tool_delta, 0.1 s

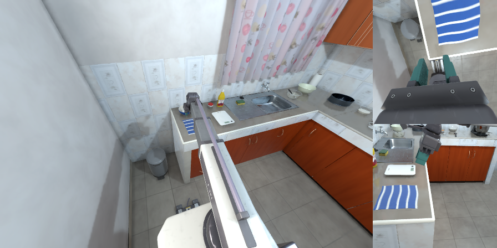R 20 588 778, -10 93 35, 96 0 28, 36. Camera 1747, 0 67 74, 100 0 0

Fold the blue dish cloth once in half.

R532513505500510500500
